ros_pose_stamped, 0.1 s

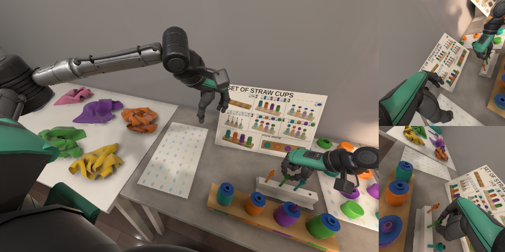R 479 -136 121, 0 0 -100, 38 93 0, 0, tips 15 35 124, 16 55 125, 7 43 70, -10 40 62, -21 39 56. L 430 148 326, 1 -1 -100, -92 39 -1, 68, tips 15 -5 125, 24 -88 125, 6 -88 125, -10 -40 66, -21 -39 60. Base. Head 28 42. Camera 80 39 613, 64 34 -69, 46 -89 -1
right_pose: {position: {x: 0.4791, y: -0.1365, z: 0.1208}, orientation: {x: -0.193, y: -0.981, z: 0.002, w: 0.001}}
right_gripper: {position: 0.0000}
right_thumb: {thumb_x: 0.0154, thumb_y: 0.0352, thumb_z: 0.1236}
right_index: {index_x: 0.0162, index_y: 0.0554, index_z: 0.1251}
right_middle: {middle_x: 0.0066, middle_y: 0.0434, middle_z: 0.0702}
right_ring: {ring_x: -0.0096, ring_y: 0.0401, ring_z: 0.0621}
right_little: {little_x: -0.0209, little_y: 0.0394, little_z: 0.0562}
left_pose: {position: {x: 0.4301, y: 0.1478, z: 0.3259}, orientation: {x: -0.554, y: 0.832, z: -0.005, w: 0.001}}
left_gripper: {position: 0.0677}
left_thumb: {thumb_x: 0.0148, thumb_y: -0.0053, thumb_z: 0.1246}
left_index: {index_x: 0.0241, index_y: -0.0883, index_z: 0.1252}
left_middle: {middle_x: 0.0064, middle_y: -0.0877, middle_z: 0.1253}
left_ring: {ring_x: -0.0100, ring_y: -0.0400, ring_z: 0.0661}
left_little: {little_x: -0.0213, little_y: -0.0393, little_z: 0.0595}
base: {forward: 0.0000, left: 0.0000, turn_left: 0.000}
head: {pan: 0.483, tilt: 0.742}

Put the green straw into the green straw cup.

right_pose: {position: {x: 0.4791, y: -0.1365, z: 0.1207}, orientation: {x: -0.193, y: -0.981, z: 0.002, w: 0.001}}
right_gripper: {position: 0.0004}
right_thumb: {thumb_x: 0.0161, thumb_y: 0.0426, thumb_z: 0.1212}
right_index: {index_x: 0.0173, index_y: 0.0479, index_z: 0.1228}
right_middle: {middle_x: 0.0066, middle_y: 0.0434, middle_z: 0.0672}
right_ring: {ring_x: -0.0096, ring_y: 0.0401, ring_z: 0.0591}
right_little: {little_x: -0.0200, little_y: 0.0392, little_z: 0.0547}
left_pose: {position: {x: 0.4301, y: 0.1479, z: 0.3260}, orientation: {x: -0.554, y: 0.832, z: -0.005, w: 0.001}}
left_gripper: {position: 0.0675}
left_thumb: {thumb_x: 0.0147, thumb_y: -0.0049, thumb_z: 0.1246}
left_index: {index_x: 0.0240, index_y: -0.0885, index_z: 0.1256}
left_middle: {middle_x: 0.0064, middle_y: -0.0878, middle_z: 0.1253}
left_ring: {ring_x: -0.0101, ring_y: -0.0401, ring_z: 0.0659}
left_little: {little_x: -0.0213, little_y: -0.0395, little_z: 0.0598}
base: {forward: -0.0001, left: 0.0000, turn_left: 0.000}
